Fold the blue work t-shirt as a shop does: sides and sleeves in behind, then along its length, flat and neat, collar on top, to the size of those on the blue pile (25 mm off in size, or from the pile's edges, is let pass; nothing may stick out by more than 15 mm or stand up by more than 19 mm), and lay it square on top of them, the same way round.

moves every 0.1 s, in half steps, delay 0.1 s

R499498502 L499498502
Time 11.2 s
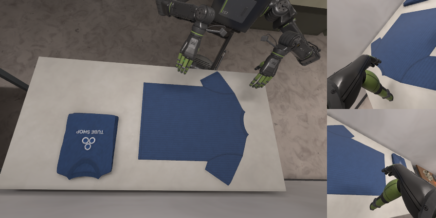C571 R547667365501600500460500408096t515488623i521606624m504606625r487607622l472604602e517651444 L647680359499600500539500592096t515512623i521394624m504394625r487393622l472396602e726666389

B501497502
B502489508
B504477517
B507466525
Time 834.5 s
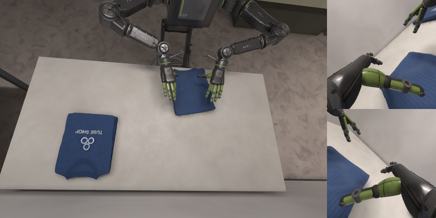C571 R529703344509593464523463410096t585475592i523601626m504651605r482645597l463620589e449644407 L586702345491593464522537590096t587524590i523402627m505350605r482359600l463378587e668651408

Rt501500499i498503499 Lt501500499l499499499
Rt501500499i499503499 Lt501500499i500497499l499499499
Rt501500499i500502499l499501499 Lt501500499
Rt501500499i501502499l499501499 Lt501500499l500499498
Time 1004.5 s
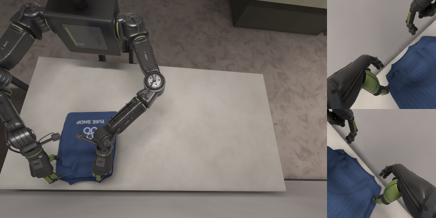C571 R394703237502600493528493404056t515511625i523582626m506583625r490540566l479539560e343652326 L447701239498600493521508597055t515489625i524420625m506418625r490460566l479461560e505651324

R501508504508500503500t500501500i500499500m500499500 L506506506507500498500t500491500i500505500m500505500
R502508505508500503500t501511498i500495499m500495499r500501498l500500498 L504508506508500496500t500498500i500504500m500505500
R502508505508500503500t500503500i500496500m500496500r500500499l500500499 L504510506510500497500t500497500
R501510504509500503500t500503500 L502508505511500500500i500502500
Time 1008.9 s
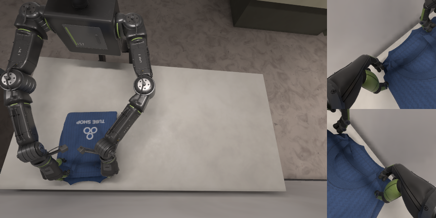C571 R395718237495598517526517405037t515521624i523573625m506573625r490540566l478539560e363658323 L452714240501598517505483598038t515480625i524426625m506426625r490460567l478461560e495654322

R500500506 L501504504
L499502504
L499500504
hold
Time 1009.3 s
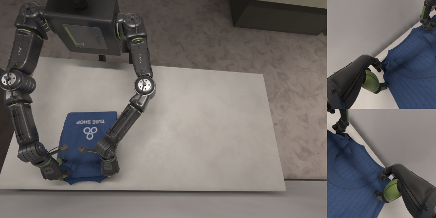C571 R395719237495598517526517405037t515521624i523573625m506573625r490540566l478539560e363658323 L452715241501598517505483598038t515480625i524426625m506426625r490460567l478461560e495655322

hold
R499498504 L501500504
R499500504 L501502504
L499504502
R500500506 L499504502
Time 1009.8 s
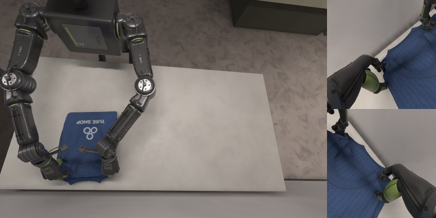C571 R395719237495598517526517405037t515521624i523573625m506573625r490540566l478539560e364658323 L452716241501598517505483598038t515480625i524426625m506426625r490460567l478461560e495655322

L499504504
R498500506 L501502504
hold
hold
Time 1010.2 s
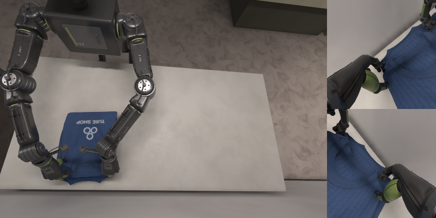C571 R395719237495598517526517405037t515521624i523573625m506573625r490540566l478539560e363659323 L452717241501598517505483598038t515480625i524426625m506426625r490460567l478461560e495656322

hold
Rt500509500i500491500m500490500 Lt500494500i500509500m500509500
R501498504t500504500i500499500m500498500 L499498504i500511500m500511500
Rt501513498i500494499m500494498r500500498l501500498 Lt500494500i500505500m500505500
R502498507502500501500t500503500i500495500m500495500r499500500l501500500 Lt500495500i500504500m500504500
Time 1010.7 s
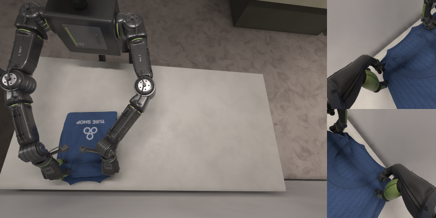C571 R395720237495598517526517405026t515528624i523569625m506568625r490540566l479539559e363659323 L452717241501598517505483598024t515474625i524435625m506435625r490460567l478461560e495656322

Ri500496500m500496500 L499498504502500501500t500495500
Rt499500501i500497500m500497500r500500501l500500501 L498500506t500495498i500503499m500503499r500500499l500500499
R501496504t500506499i500497499m500497499 Lt501484495i499508498m500508497r500500497l500500498
Rt501517495i499492498m500492497r500500497l500500498 L501498504501500498500t500495499i500502499m500502499r500500499l501500500
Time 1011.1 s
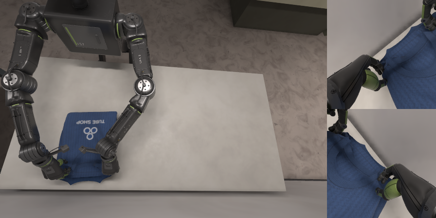C571 R395720238495598518526518405017t515531624i523564625m506563625r490540566l479539560e364659323 L452717241500598518505482598011t515466623i523440625m506439624r490460565l478461559e495656322

R500498506t503525490i498488496m499488495r500500497l501500497 Lt501492498i499504499m500504499r500500498l501500498
R500498506502500501500t502517494i499491498m500491497r500500497 Lt501491498i499504499m499504499r500500497l501499497
Rt500504499i500496500m500497500r500500497l501501497 L499498504t501494498i500503499m500503499
Rt500497502i500497500m500501502r500500497 Lt500499500i500501500r500500497l501500498
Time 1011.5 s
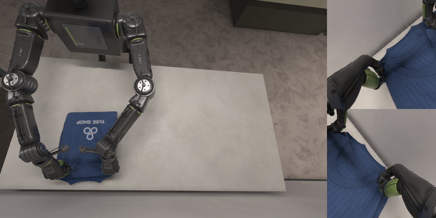C571 R396720238495598519526519405000t517548619i523556624m506554622r490540562l479539556e365659323 L452717242501598519505481598000t516458621i523443624m506445623r490460562l479460556e494656322

Rt499495502i500499500r500500497l500500498 Lt499503501m500499501r500500497l500500498
Rt499494502m500501501r500500497l500500498 Lt499504502i500500501m500498502l500500498
Rt499494503i500501501l500500498 Lt499505502i501499501m500498502r500499498
Rm500501501r500501499l500501499 Lt500503501l500499500
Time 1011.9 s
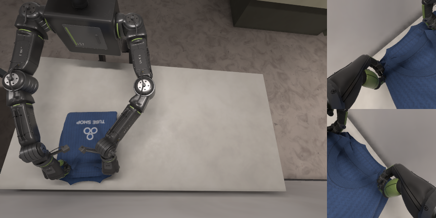C571 R396720238495598519526519405000t515542622i523556624m506555623r490540559l479540553e365658323 L452717242501598519505481598004t515462623i523443625m506443624r490460559l479460554e494656322

R498496506t500497502i501502501m500502501 L501496504m500499500r500499500
R495494507500502500500t500488502i501510501m501512502r500500501l500500501 L501494504t500511502i501490502m500490502r500500502l500500502
R495490509500504500500t500474502i501519501m501523502r500498503l500500503 L499490504502500501500t499525502i500476502m500481502r500502503l500500503
R495490509500504500500t500468501i500529500m500525501r500500506l500499503 L499490504t500530501i500473500m500471500r500502504l501501505
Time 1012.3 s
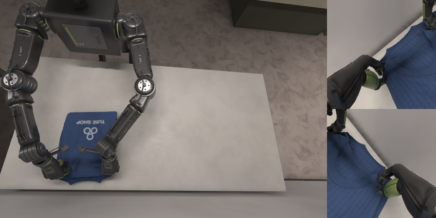C571 R395719238495598519524519405024t515528625i524567626m507567626r490540560l478540554e364658323 L452717242501598519505481598026t515473625i524431627m506433626r490460561l478460556e494656322

R495490507500504500500m500520500 L498492506t500522499i499481499
R495490507500504500500i500513499m500513499l500500502 L500492506i500490499r500500502
R495490507r500500502l500500502 L501492504r500499502
R495492507502504501500 L501492504t500502500
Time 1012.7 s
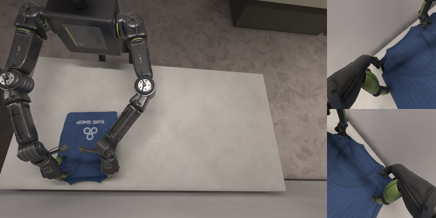C571 R394717239495598519522520404068t515505625i524589625m506588625r490540565l478540557e361657323 L452716242501598520505480598068t515495624i524412626m506411625r490461565l479460559e495655322

R495492507l500500502 L499492504502500501500
R497494508500504500500l501500501 L499494504
R495494509500504500500l501499501 L498494506r500500501
R495494509503504499500 L500494506503500499500
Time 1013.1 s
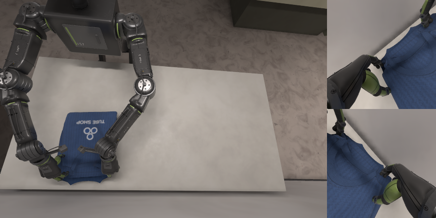C571 R394717240496598520519520404069t515505625i524589625m507589625r490540566l479539559e360657323 L452715243500598521505479598070t515496624i524411626m506411625r490460566l479460559e495655322

R495494507504504499500 L501494504504500499500
R498496506504502501500 L499496504504500499500
R496496505504502501500 L501496504504500499500
R495496507504504501500
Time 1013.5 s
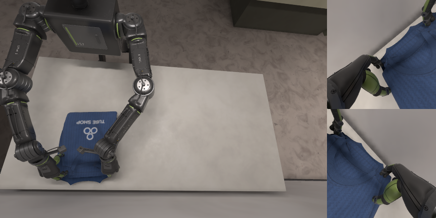C571 R393716240496597523517524404070t515505625i524589625m507589625r490540566l479539559e361656323 L452714243501597524505476597070t515496624i524411626m506411625r490460566l479460559e493655321

R497496508504504501500 L499494504503500499500
R497496508504502501500 L498494506504500499500
R497496508504502499500 L498496506504500499500
R495496507504504499500 L501498504504500499500
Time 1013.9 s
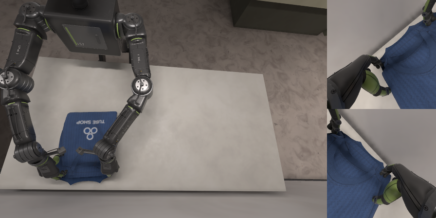C571 R392716241496596527514527405070t515505625i524589625m507589625r490540566l479539559e363656323 L452714244501596527505473596070t515496624i524411626m506411625r490460566l479460559e491654321

R498496506504504501500
L501498504502500501500
R500498506502502501500 L500498506502500501500
R498500506 L500500506
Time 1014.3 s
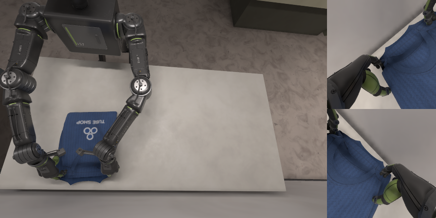C571 R392716241496596529512529405070t515505625i524589625m507589625r490540566l479539559e366655323 L452714244501596529505471596070t515496624i524411626m506411625r490460566l479460559e491654321

R498502506 L499502504
R498504506 L501506504
R498506506 L499506504
R500508506 L501506504
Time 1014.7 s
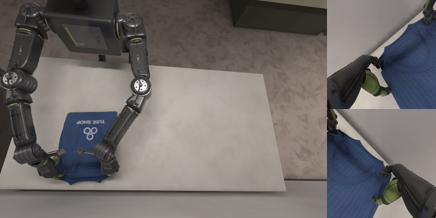C571 R392717241496596529512529405070t515505625i524589625m507589625r490540566l479539559e366656323 L452715244501596529505471596070t515496624i524411626m506411625r490460566l479460559e491655321

R500508506 L500506506
hold
hold
L499498502
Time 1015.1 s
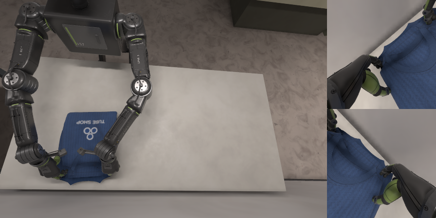C571 R392718242496596529512529405070t515505625i524589625m507589625r490540566l479539559e366657323 L452716244501596529505471596070t515496624i524411626m506411625r490460566l479460559e491656321

hold
hold
hold
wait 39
R499496508 L500496506
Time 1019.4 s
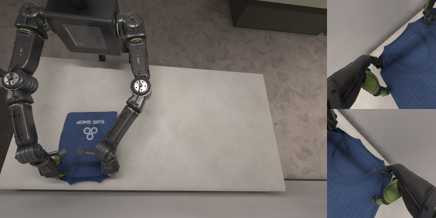C571 R392718242496596529512529405070t515505625i524589625m507589625r490540566l479539559e366657323 L452716244501596529505471596070t515496624i524411626m506411625r490460566l479460559e491656321

R500498511 L501496509
R500498513 L500496511
R499498515 L500498513
R499496515 L502498513
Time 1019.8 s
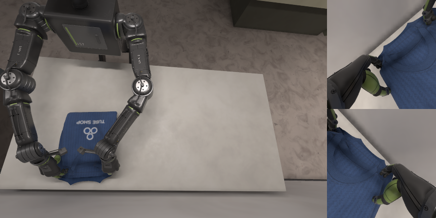C571 R392718243496596529512529405070t515505625i524589625m507589625r490540566l479539559e362657323 L452716246501596529505471596070t515496624i524411626m506411625r490460566l479460559e493656321

R499496515e487494500 L502498513
R499498515 L500496513
R500498513 L502496513
R500496513 L502496513
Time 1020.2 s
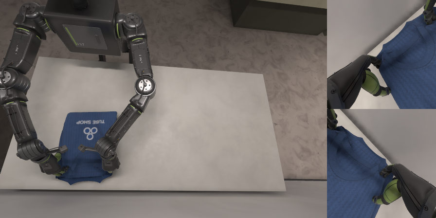C571 R392718245496596529512529405070t515505625i524589625m507589625r490540566l479539559e358656323 L452716248501596529505471596070t515496624i524411626m506411625r490460566l479460559e496656322

R500496513 L500498513e503494499
R499498510 L499498510
R501498509 L499496508
hold
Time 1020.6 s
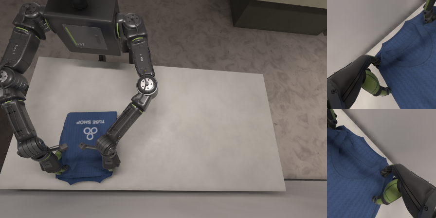C571 R392718247496596529512529405070t515505625i524589625m507589625r490540566l479539559e356656323 L452716250501596529505471596070t515496624i524411626m506411625r490460566l479460559e498654322

hold
hold
R501498503498500499500i500497500m500498500 L499498502t500497500i500501500m500502500
Rt500510499i500487500m500488500 L498498499498500499500t500488500i500510500m500512500
R499500502498500499500i500487500m500488500 L498500499t500488500i500511500m500512500
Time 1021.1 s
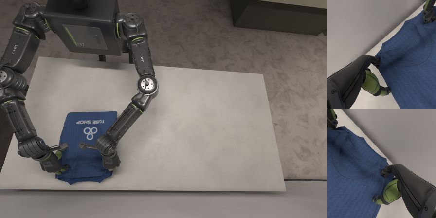C571 R393718247496596528512529405063t515507625i524585625m507586625r490540566l479539559e355656324 L452716250501596529505471596063t515492624i524414626m506415625r490460566l479460559e498654322

R500500500496500499500t500511500i500488500m500488500 L499500497496500499500t500489500i500510500m500512500
R500500500t500510500i500495500m500495500 L501500498496500501500t500491500m500505500
R502500501498500499500t500503500i500495500m500495500 L498498499t500498500i500506500m500505500
R502500501497500501500t500503500m500496500 L501498498497500501500t500498500i500505500m500504500
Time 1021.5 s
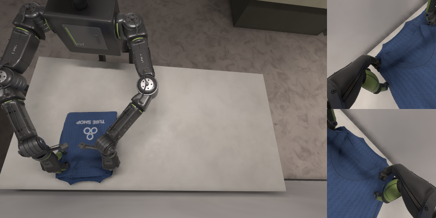C571 R393719246497596527512527404039t515519624i524573625m506574625r490540566l479539559e355656324 L452717249501596527505473596040t515480624i524425626m506426625r490460566l479460559e498655322

R502500501496500501500t500499500i500501500m499500500 L499498497t500496499i499504499m500503499
R502500501t500511498i499496499m500495498r500501499l500501499 L499500497498500499500t501483497i499508498m500508498r500499498l500500498
R502500501498500499500t501522495i499490498m500490497r500500497l500500498 L496498499496500499500t502474493i499512497m500512496r500500497
R502500501498500499500t502524494i499487498m500488497l501500497 L498498499t501483495i499509498m500509497l500500497
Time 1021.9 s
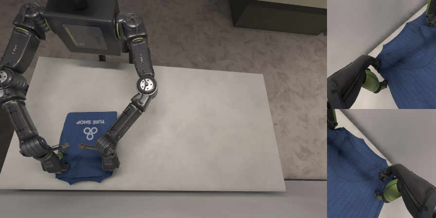C571 R393719245497597524512525404023t515529622i523568624m506568624r490540565l479539558e355657324 L452717247501597525505475597016t516465622i523435624m506435623r490460564l479460558e497655322

R501498503496500499500t501514497r500500497l501500497 L501498498496500501500t500495499i500504500m500504500r500500497
R501500503t500502500m500497500r500500497 L501500498t499506503m500500502r500500497l501499498
R500500500498500499500t499495503i500500501m500500502r500500497l500500498 L500500500t499508503i501499501m500499502r500500497l501499498
Rt499493503r500500497l500500498 Lt499506503r500500497l500500498
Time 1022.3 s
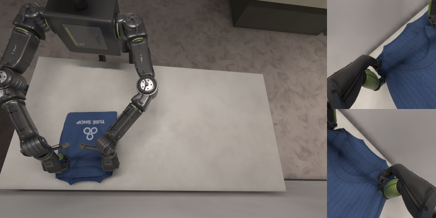C571 R394720245497597523512523403005t516540621i523560623m506561623r491540561l479539555e355657324 L452718247501597523505477597010t516463622i523438624m506438624r491460561l479460555e497655322

Rt499494502r500500497l500500498 L499498502498500499500t500504502i500500501m500500501l500500498
Rt499496502r499501498l500501499 Lt500503501i500500501r499499499l500500499
Rt500497502i501500501r499502500 Lr499499501l500500501
Rt500497501m500500501r499501502l500501501 L499496502r500499502l500500502
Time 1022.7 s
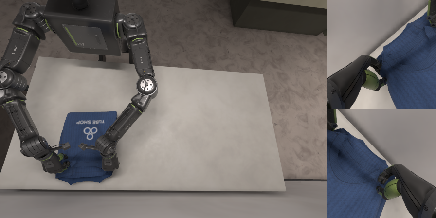C571 R394720245497597523512523403012t515534624i523561625m506562624r490541559l479540553e355657324 L452718246501597522505478597015t515468623i523438625m506438625r490460559l479460554e497655322

Rt500499500l500500502 Lr500500503l500501502
Ri500499500m500499501r500500502l500500502 Lt500501501l501501502
Rr500500502l501499502 Lr500500502
Rr500500502l501499502 Ll500500502
Rt500499500r500500502 Lr500500501
Rl500500501 Lr500500501
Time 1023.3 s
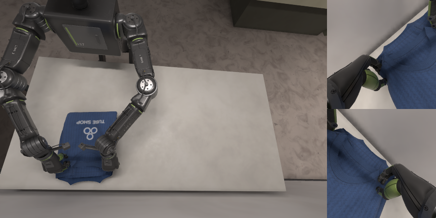C571 R394720245497597523512523403013t515532624i524560625m506561625r490541563l479539557e355657324 L452718246501597522505478597016t515469624i523438625m506438625r490460564l478461558e497655322

Rr500500501l500500501 Lr500500501
Rr500500501
Lr500500501l501500501
Rr500500501l500500501
hold
hold
hold
Rl501500500
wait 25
R499498504496500501500
R501500504490500499500 L499498502
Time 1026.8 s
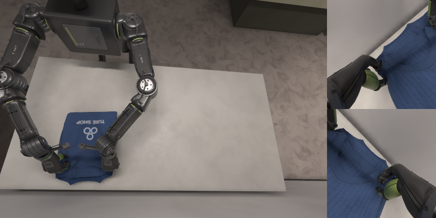C571 R394720245497597522512522403014t515532624i524560625m506561625r490541565l479539559e354657324 L452718246501597522505478597016t515469624i523438625m506438625r490460565l479461559e497655322

R500502506488500498500 L499500502497500501500
R497504508488500498500
R500502506490500499500
R501502504490500499500 L499500502498500499500
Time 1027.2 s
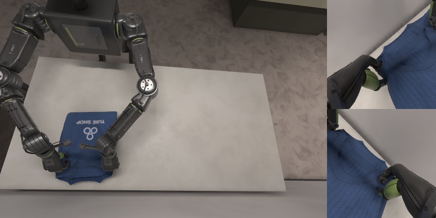C571 R394721245498599514512514402014t515532624i524560625m506561625r490541565l479539559e348657325 L451718246501598521505479598016t515469624i523438625m506438625r490460565l479461559e498656322

hold
hold
hold
hold
hold
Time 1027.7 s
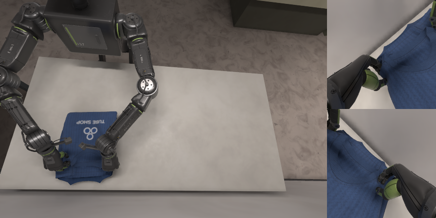C571 R394721245499599510512510401014t515532624i524560625m506561625r490541565l479539559e347658326 L451718246501598521505479598016t515469624i523438625m506438625r490460565l479461559e498656322

hold
R501500503
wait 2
R499498502
Rt500502500 Lt500499500i500501500m500501500
Rt501510498i499495499m500495498r500500499l500500499 Lt501490497i499505499m500505499r500500499l500500499
Rt502521493i498490496m500490495r500500497l500500498 Lt502479493i499510497m499510496r500500497l500500497
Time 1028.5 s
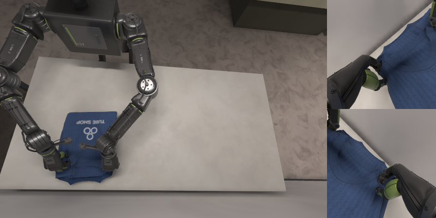C571 R394721245499599510512510401011t515534624i524559625m506560625r490541564l479539558e347658326 L451718246501598521505479598012t515467624i523439625m506440625r490460565l479461559e498656322

Rt503528488i498486494m499486493l501500497 Lt503472488i498514495m499513494
R499498504498500499500r500500497 Li498511496m499511495r500500497l501500498
Ri498489496r500500497l501501498 Li498512496r500500497l501499498
Rt503520491l500500498 Lt503480491l500499498
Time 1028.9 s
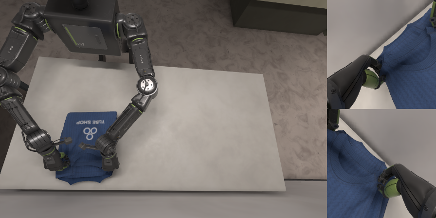C571 R394721245499600510512510401000t516543621i524555624m505555623r490541561l479540555e346658326 L451718246501598521505479598000t516458621i522443624m505445623r490460561l479460555e498656322

Ri497488496m500490496r500501497l500500498 Lt503479490i499513495m500510495r500500497l500500498
Rt503521490i498487495l500500498 Lt503478490i498513495m500511496l500500498
R501498503497500501500m500489495r500501497l500501498 Lm500511495r500499498l500499498
Rt503522490i497486495m499489495 Li497514495m500511495
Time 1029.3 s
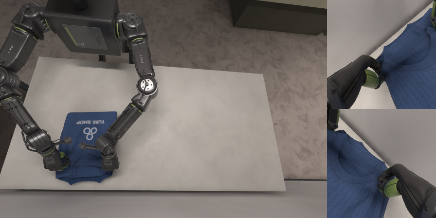C571 R394721245499600509512509401000t516542622i524555624m507554623r490541558l479540553e346658326 L451718246501598521505479598000t516458622i523443625m505446624r491459558l479459552e498656322

Rr500501498l500501499 Lt503477489m501512494r499499499l500499499
Rt503523489m498488494l500501499 Li498515494r499499499l500499499
Rt503524489i498485494m499488494r499501499 Lt503476488
Lt502475488i497515494r500499499
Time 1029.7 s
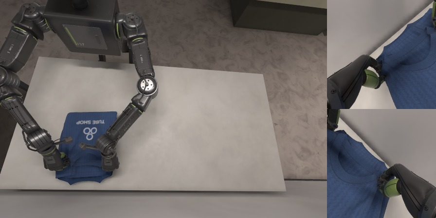C571 R394721245498600508512509401000t515542622i523555625m504553624r490542556l478541551e346658326 L451718246501598521505479598000t517459622i524444625m509446624r490458557l478458551e498656322

Lr500499499
Rm501488494
Rt503524488 Lm496513494
R499494502 L501494503
R499490502498500499500t503525488 L501490503498500499500t502474488
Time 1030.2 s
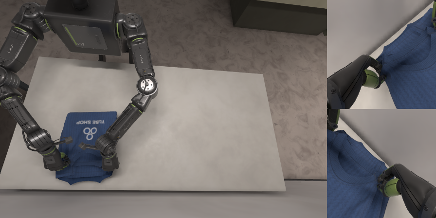C571 R394721245498600509512509401000t515543622i524554625m505553624r489543556l478541551e346658326 L451718246501598521505479598000t516458623i524444625m505447624r490457556l478458551e498656322

R500486500i496485494 L499486502496500501500
R501484498496500499500 L500486500496500501500i497515494
R501484498m500487493e503490499 L501486498496500501500
R499484496496500499500i495485493 L499484497496500501500
